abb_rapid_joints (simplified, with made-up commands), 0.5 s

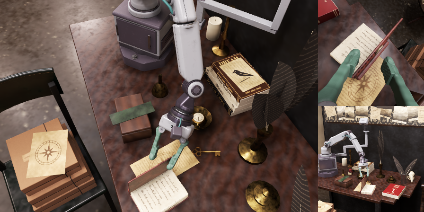R joints -45 59 89 -88 31 -55, 478 319 131, 67 -5 -74, -4 -100 3, 40. Camera 776 460 836, -52 -27 -81, -46 89 0
MoveAbsJ [-44.9,58.8,89.1,-87.7,30.8,-54.6], v10, fine, tool0;
g_MoveTo 39.7;

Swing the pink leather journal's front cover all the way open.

MoveAbsJ [-42.4,55.7,101.7,-109.7,28.8,-23.7], v200, fine, tool0;
g_MoveTo 31.7;
